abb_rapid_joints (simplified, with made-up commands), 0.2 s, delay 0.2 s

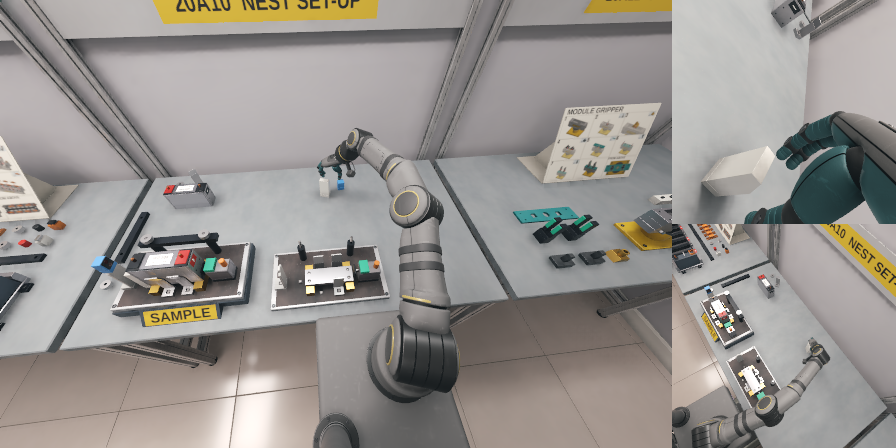R joints 17 66 49 47 -17 50 -67, 679 104 121, 22 -9 -97, 39 92 0, 50, tips 13 8 105, 17 71 105, 4 71 105. Torso joints 577. Base. Head -6 53. Camera 14 151 691, 60 -6 -80, -10 -100 0
MoveAbsJ [16.9,66.1,48.6,46.7,-17.1,49.7,-67.3], v10, fine, tool0;
g_MoveTo 50.5;
Set_thumb [12.6,7.8,104.7];
Set_index [17.3,70.6,105.4];
Set_middle [3.8,71.1,105.2];
Set_torso [576.8];
Set_base [0.0,0.0,0.0];
Set_head [-5.7,52.7];

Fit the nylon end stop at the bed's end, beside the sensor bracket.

MoveAbsJ [8.3,73.4,48.0,31.5,-18.2,54.4,-70.4], v400, fine, tool0;
g_MoveTo 50.8;
Set_thumb [12.6,7.5,104.7];
Set_index [17.2,70.8,105.4];
Set_middle [3.8,71.2,105.3];
